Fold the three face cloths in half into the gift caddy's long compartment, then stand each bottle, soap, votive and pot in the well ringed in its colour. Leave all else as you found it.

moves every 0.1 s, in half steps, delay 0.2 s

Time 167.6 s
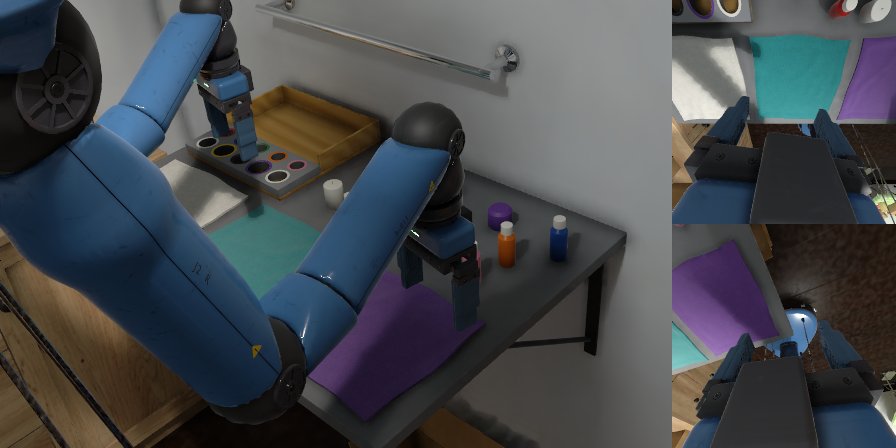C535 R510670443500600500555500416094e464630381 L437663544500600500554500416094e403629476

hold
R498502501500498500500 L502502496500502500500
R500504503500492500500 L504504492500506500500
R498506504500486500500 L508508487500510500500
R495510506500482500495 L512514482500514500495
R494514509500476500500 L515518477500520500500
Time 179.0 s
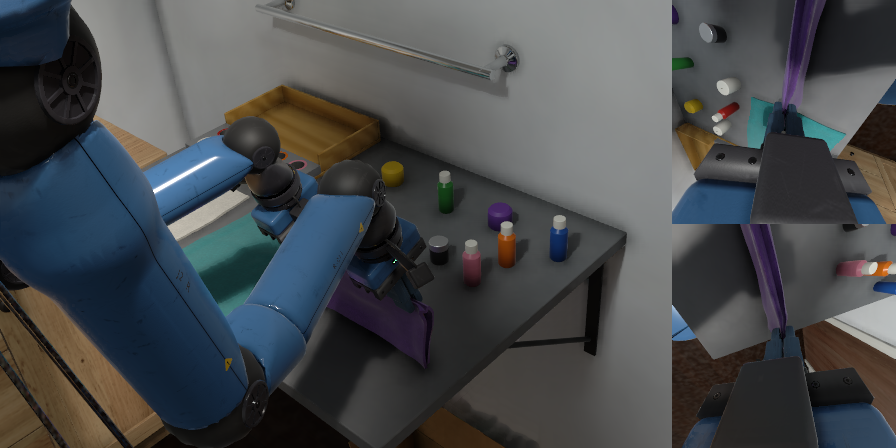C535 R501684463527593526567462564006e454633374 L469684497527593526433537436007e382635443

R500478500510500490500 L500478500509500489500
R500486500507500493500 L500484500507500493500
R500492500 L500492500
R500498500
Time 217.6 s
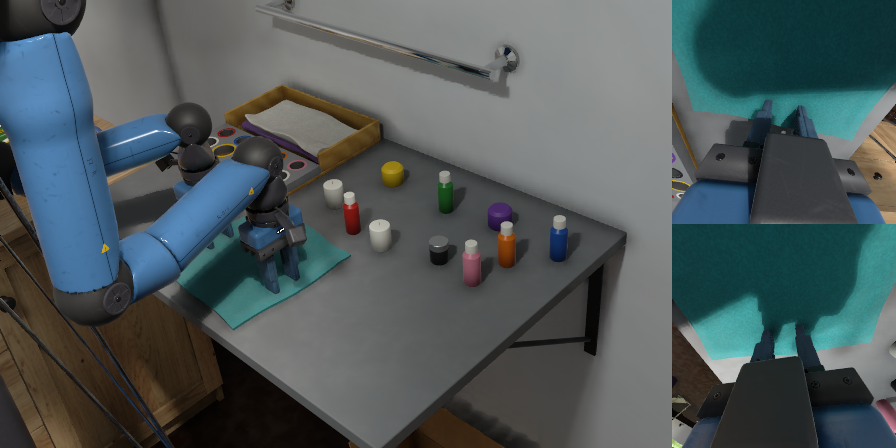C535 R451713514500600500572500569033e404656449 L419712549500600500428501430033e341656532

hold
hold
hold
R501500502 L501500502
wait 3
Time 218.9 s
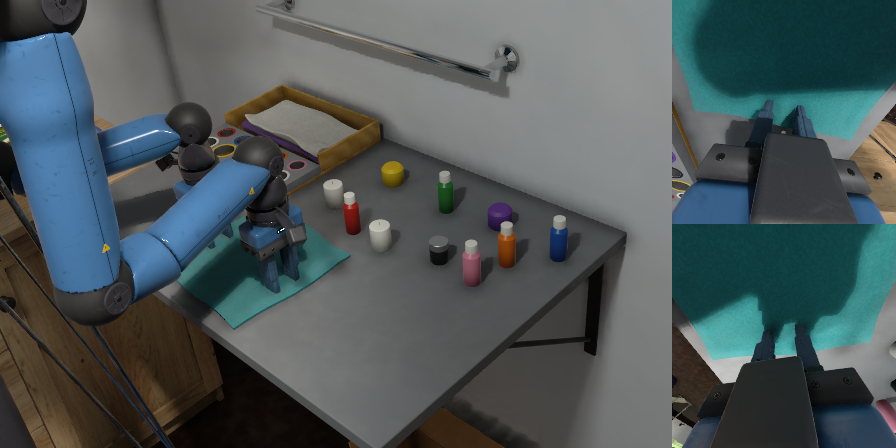C535 R451712514500600500572500569023e404656449 L419712549500600500428501430030e341656532

R500504500500500500490 L500504500
R500504500500500500490
R500504500500500500492
R500504500500500500493
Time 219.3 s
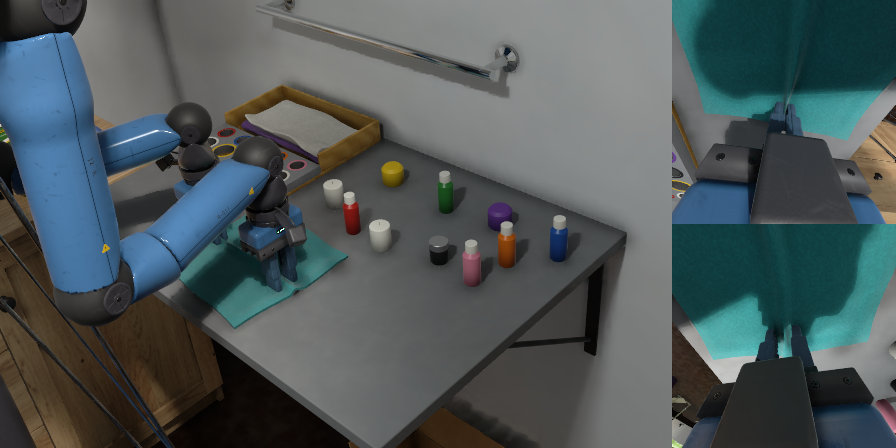C535 R451712514501600500572499569013e403656449 L419712549501600500428501430004e341656532

R500504500500500500493
R500504500500500500493
hold
hold
hold
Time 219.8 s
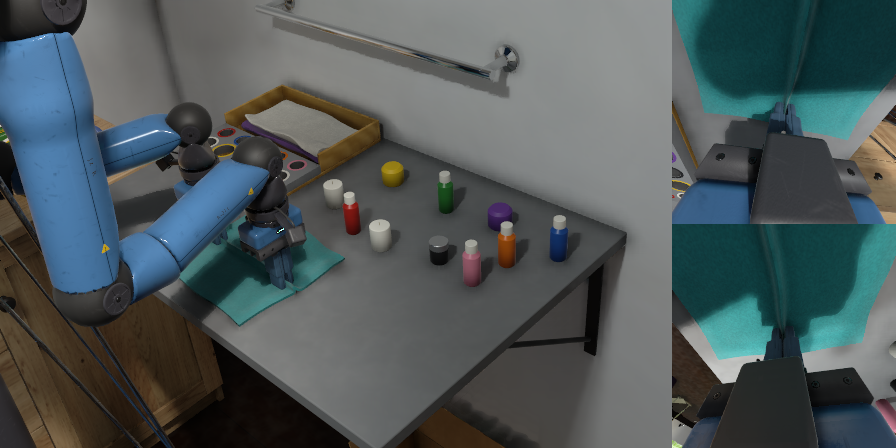C535 R451712514501600500572499569005e403656449 L419712549501600500428501430004e341656532

hold
R503504500498500501490
hold
R500504500500500500500
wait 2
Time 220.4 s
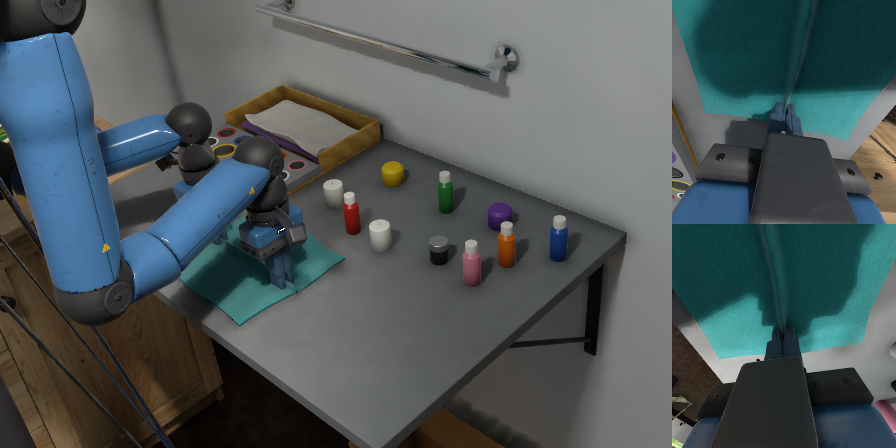C535 R451712514500600500572500569005e404656449 L419712549501600500428501430004e341656532

R502500499 L500498500
R502494499 L500494500
R500486500502500499500 L500488500502500499500
R500480500 L499480498
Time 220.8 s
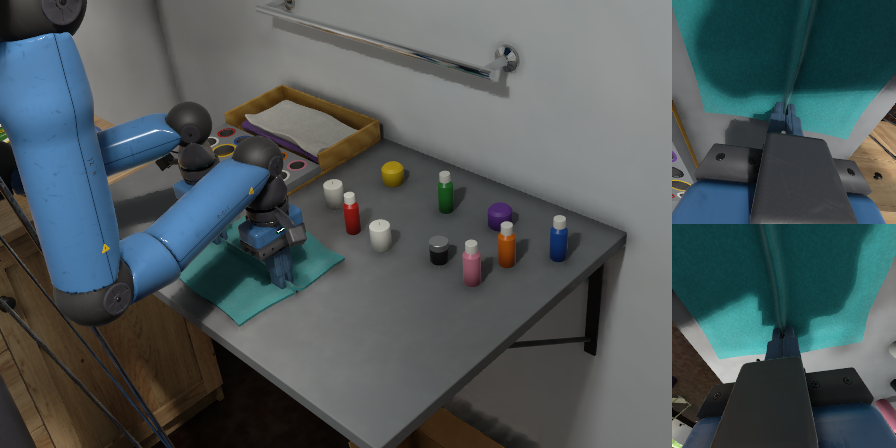C535 R451712514500600500572500569004e403656449 L419712549500600500428501430004e341656532

R500472500502500499500 L499472498503500498500
R500466500503500498500 L500466500
R500460500502500496500 L500460500503500498500
R500454500502500496500 L501454502502500496500
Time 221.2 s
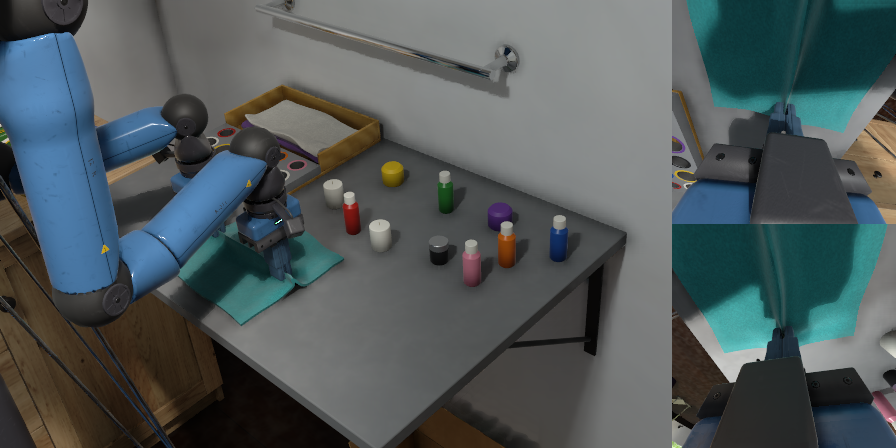C535 R451706514502600502572497569004e403656448 L419706549502600502428503430004e340656531

R501450502504500495500 L501450502504500495500
R502448503507500493500 L501448504507500493500
R500442507510498490500 L500442507510500490500
R498436511512498489500 L498436511513500488500
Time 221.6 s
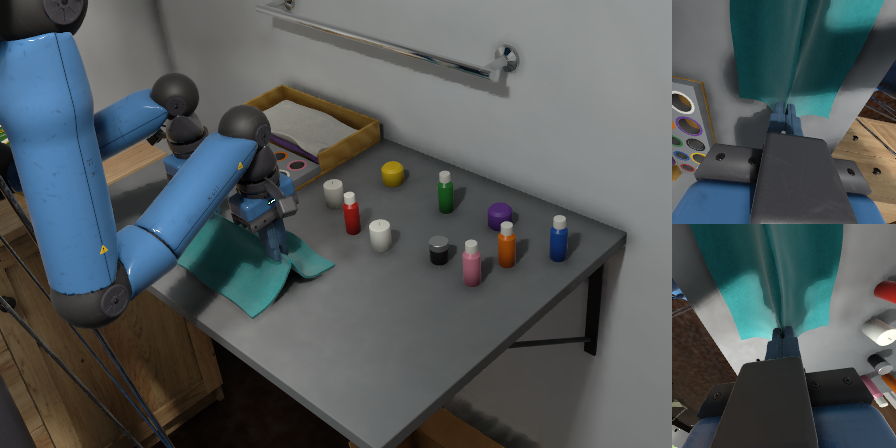C535 R451695514506600506572492569004e403656448 L419695549506600505428508431004e340656531

R497436517512500486500 L497434517515500487500
R496440522514500485500 L495440521515500487500
R496452525514500485500 L495452524512500486500
R496464528513500488500 L494464526512500486500
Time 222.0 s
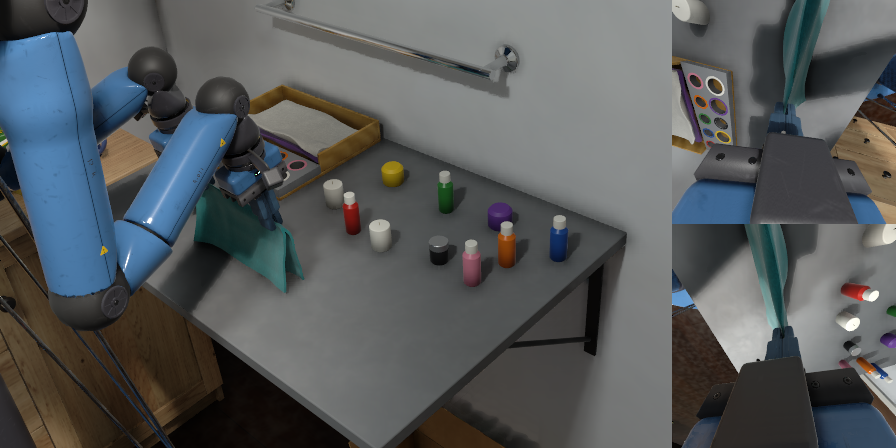C535 R451681518516598515570478568004e403656446 L419681553516598515430522432004e338656531

R492476533510500490500 L489476533512500489500
R486484542509500491500 L483484542509500491500
R480488554509500491500 L480488554509500491500
R474488566509500491500 L475488565511500492500
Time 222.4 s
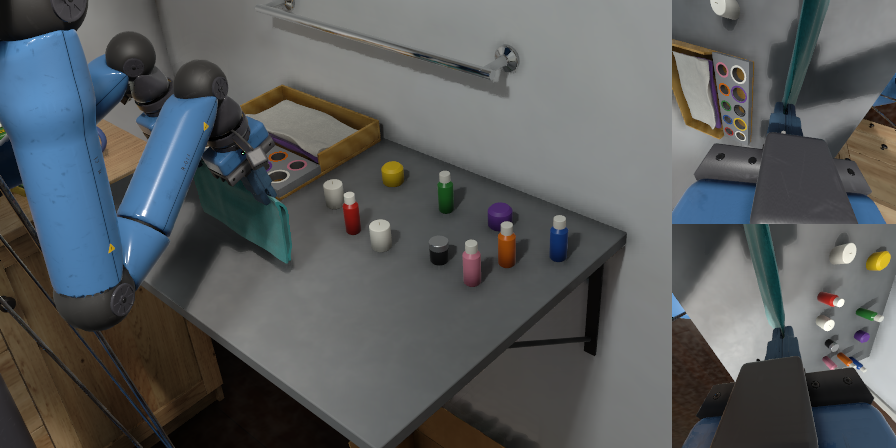C535 R449675525524595522568467566004e405656447 L416675560524595522432533434004e333657530

R471488576509500491500 L470490574510500493500
R470490581509500491500 L467490581509498491500
R469492584510500493500 L468492582509498491500
R471492586510500493500 L469492584510500493500
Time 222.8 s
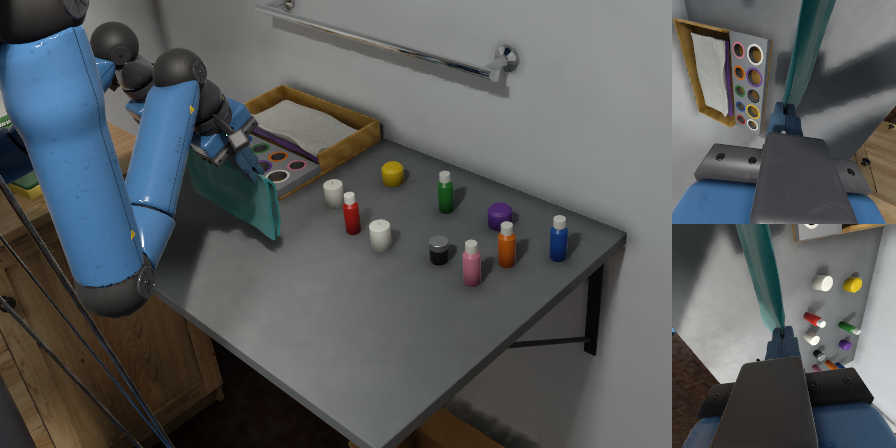C535 R442673541530591528566459563004e410657456 L410673576530591528434541436004e329657529

R472492584509498491500 L471494586511500492500
R475494582509498491500 L475494582510500490500
R482496577509500491500 L481496576509500491500
R490496571509500491500 L487496571509500491500
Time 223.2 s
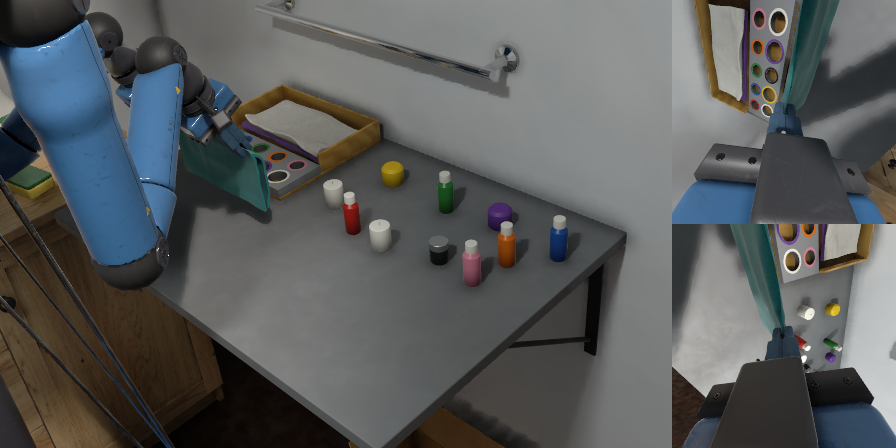C535 R436672560535588533563452561004e411656469 L404672594535587533437549439004e329657529

R498496566511500492500 L496496567510498490500
R507498564512500489500 L508496566512498489500
R519498568512500489500 L519496568512500489500
R527496572512500489500 L524496571512500489500
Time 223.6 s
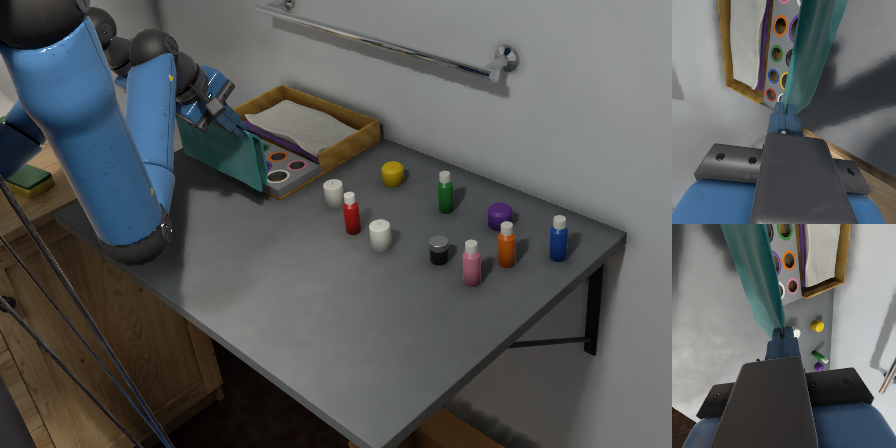C535 R435671575541582539559443557004e411655479 L403671610541582539441557443004e331657532

R536496573512500489500 L531498574512500489500
R541496574512500489500 L538498573512500489500
R544498572512500489500 L543496570512500489500
R548498569512498489500 L545496566512498489500
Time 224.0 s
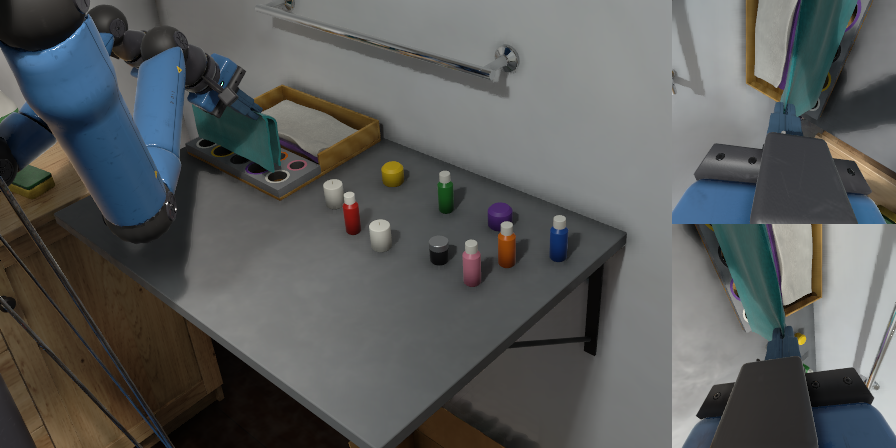C535 R442671592547576545555435552004e412652489 L410671626547575545446566448004e337656540

R550496562512498486500 L547496562513500488500
R551496557512500486500 L548498556513500488500
R553500553512500489500 L551500554511500487500
R556502551512500489500 L555500552511500487500
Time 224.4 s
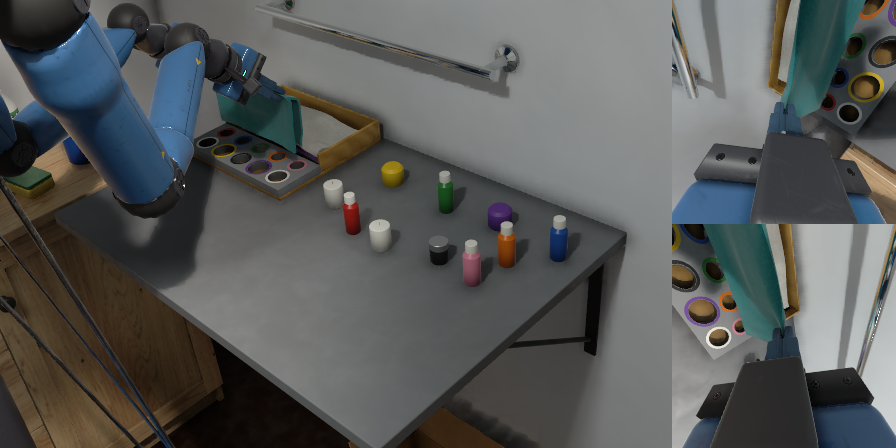C535 R453670606554567551548426547004e414648498 L420670640553567552451574454004e343654548

R559504551512500489500 L556502551511500487500
R558504549512500489500 L558504549512500489500
R556506546512500489500 L556506546512500489500
R549506541510500490500 L549506541510500490500
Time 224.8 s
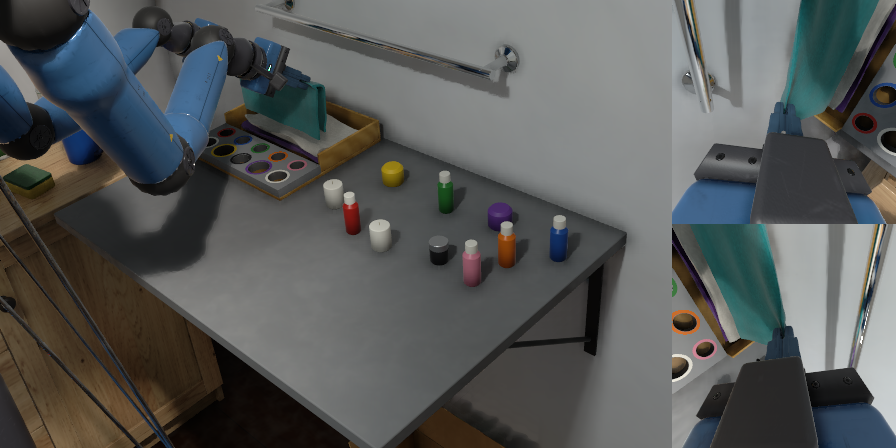C535 R465671618559558556542419540004e418643506 L432671652559558556458581460004e350650556

R545506534509500491500 L541506537509500491500
R538508532507500493500 L536506533507500493500
R534510527505500494500 L532508527505500494500
R529508523 L528508522504500495500
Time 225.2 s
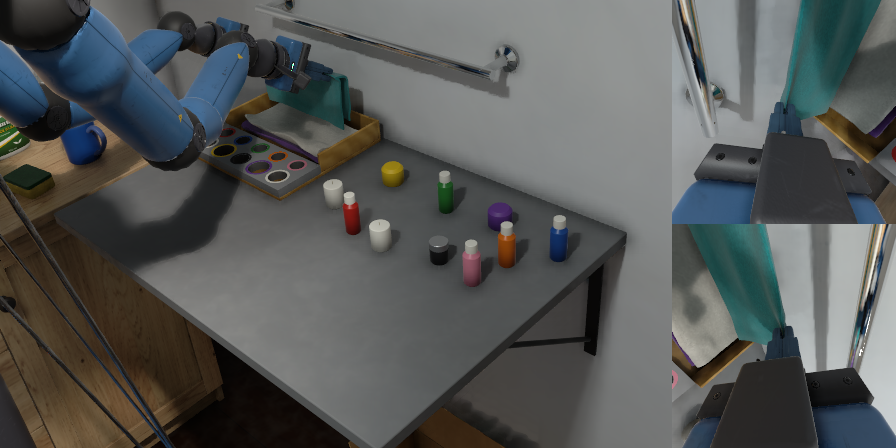C535 R474673627562551560537414535004e422638513 L442673661562551560463586465004e356646563

R524506520503500498500 L523506518503500498500
R519506516505500496500 L519504516503500498500
R515504511 L514504512503500498500
R510502507 L509502509
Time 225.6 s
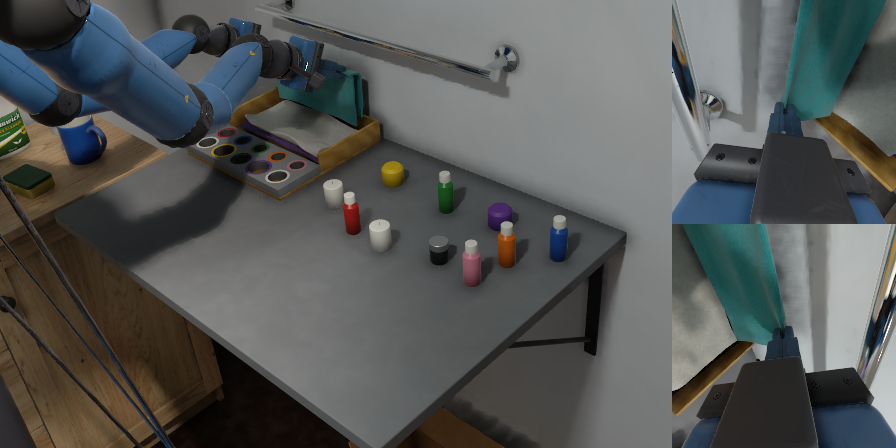C535 R480675632563548561535412533004e425632519 L447675666563548561465588467004e360642567

hold
L500500500
R500498500 L499500498502500499500
R500498500500500497500 L500498500
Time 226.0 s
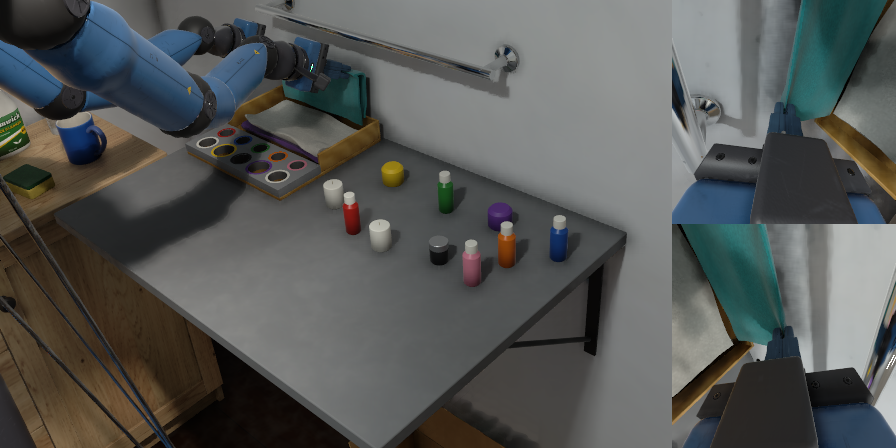C535 R481675633563548561534412533004e426631521 L448675667563547561466588467004e361641569

L500498500
hold
hold
hold
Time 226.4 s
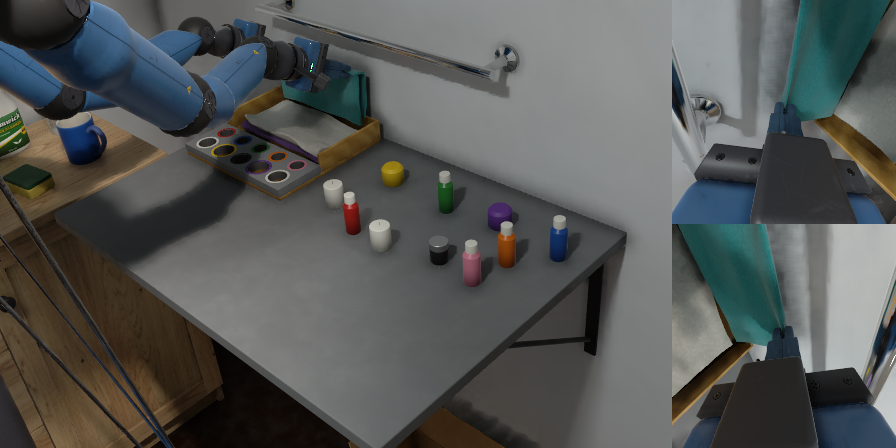C535 R481675633564547561533412533004e425631521 L448675667563547561466588468004e361641569

R496500495501500502500 L498498497500500500500
R495500494498500504500 L494500495497500502500
R494502492495500504500 L491502491494500505500
R491504491494500505500 L490504490495500506500
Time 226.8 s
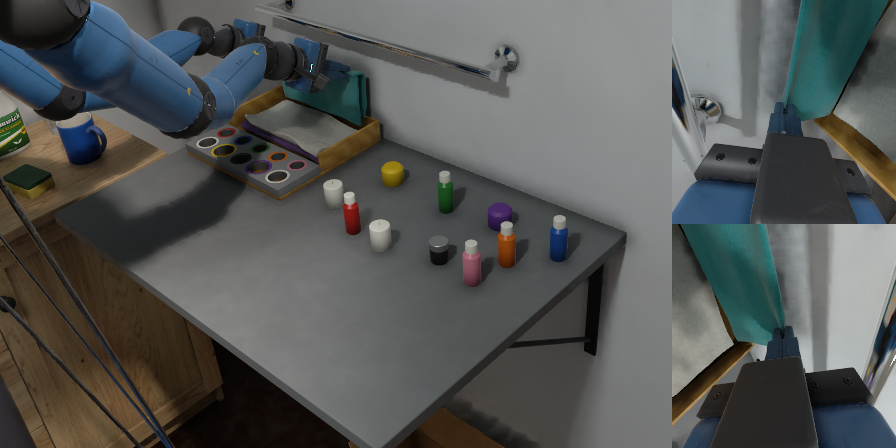C535 R481675632563548561535413534004e425631520 L448675666563548561465588467004e361642568

R490510490491500509500 L491510491493500507500
R490512490491502509500 L491514491491500509500
R489512488491502509500 L487512489490500510500
R484510485491500511500 L484510485488500511500
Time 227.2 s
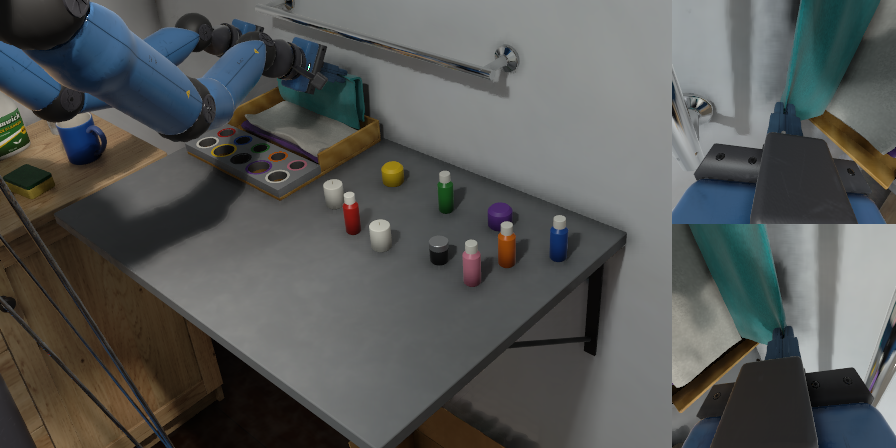C535 R479677630560555558540417538004e425632520 L446677664560555558460583462004e360642568

R482510481489500513500 L482508481488500511500
R482510481488500511500 L482508481491500511500
R483508483490500510500 L483510483493500510500
R484510485490500510500 L483510483491500509500
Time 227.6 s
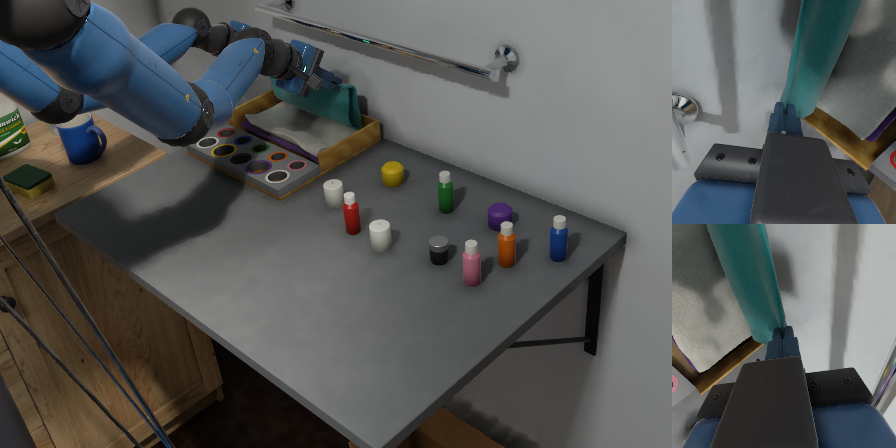C535 R475680627555564553546423544004e424633518 L442680661555564553454577456004e359643567

R484512485491500509500 L484512485490500510500
R484514485491500509500 L485514486491500509500
R487514485491500509500 L488514487493500507500
R488514487493500507500 L485516486491500509500
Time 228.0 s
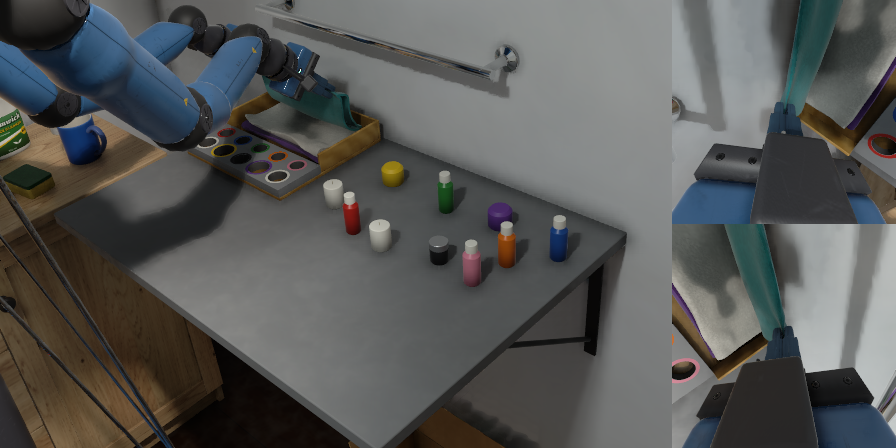C535 R471682623551571549551430549004e424635517 L439682657551571549449571451004e359644566

R488516487493500507500 L485518486491500509500
R487518489493500507500 L489518488493500507500
R490516490495500506500 L491514491495500506500
R493510493495500504500 L494510495496500505500
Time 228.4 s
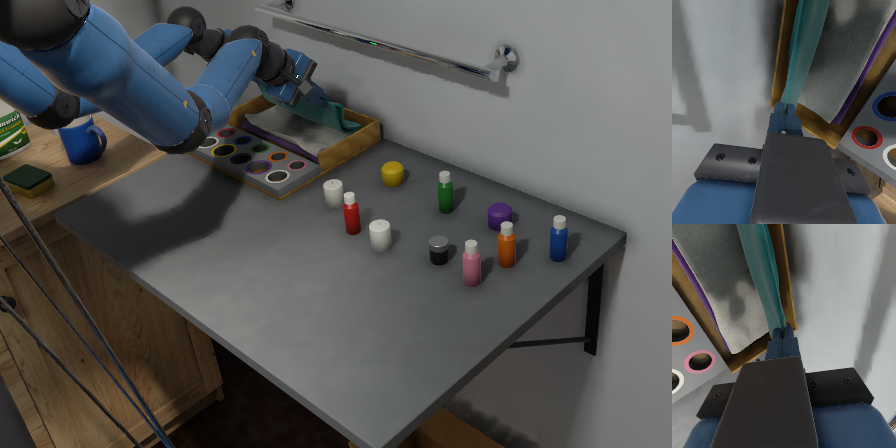C535 R469686621547576545555435553004e424635516 L436686655547576545445565447004e358644566

R498506497497500502500 L496506495
R499502498 L499502498498500501500
hold
L500498500
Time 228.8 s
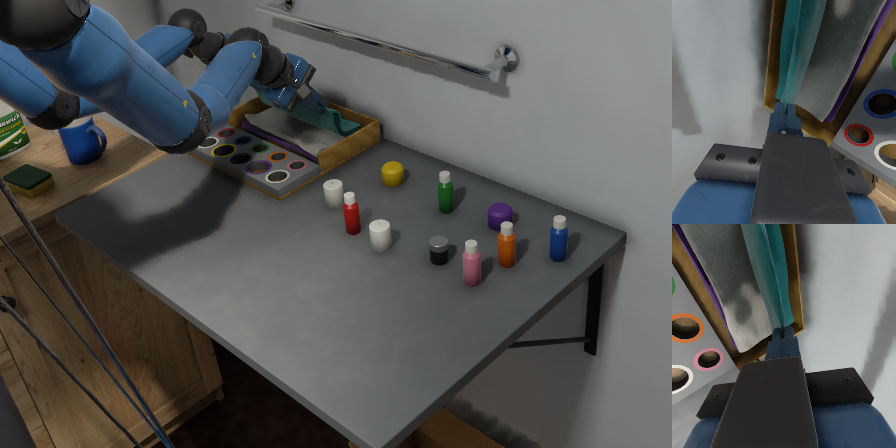C535 R468688620545578544556437554004e424635516 L435688654545578544444563446004e358644566

hold
hold
hold
L500500497
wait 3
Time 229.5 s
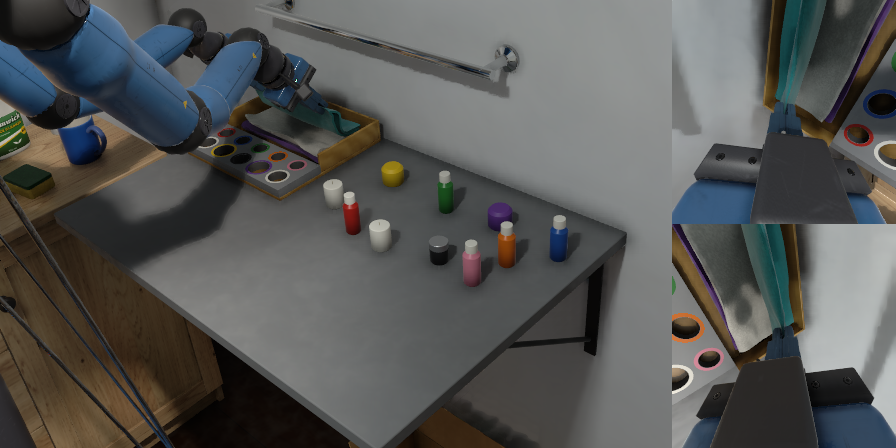C535 R468688620545578544556437554004e423635516 L435688653545578544444563446004e358644565

R498504497 L496504498
R494510492498500501500 L493510493498500501500
R489516488497500502500 L490516490497500502500
R486522488498500504500 L486520488
R486524488498500504500 L485524486498500504500
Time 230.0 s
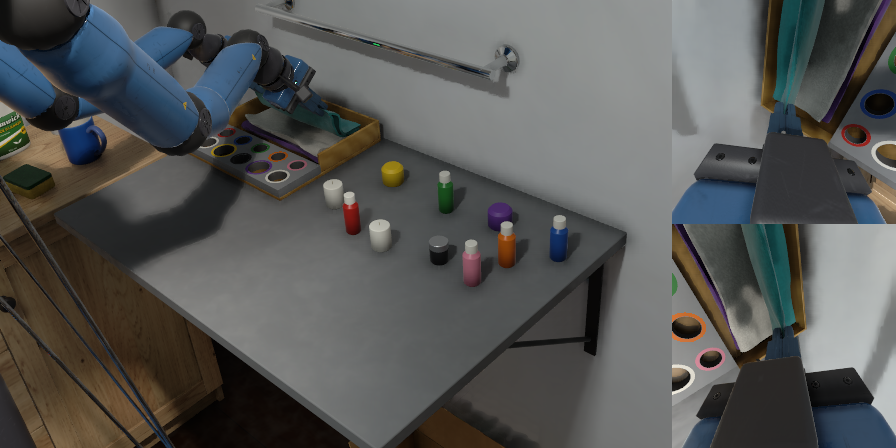C535 R467689619545578543556437554004e423636515 L434689653545578543444562446004e357645565

R488524487497500502500 L486526488498500504500
R488524487 L489526488
R489526488498500501500 L489524488498500501500
R490522490 L490520490
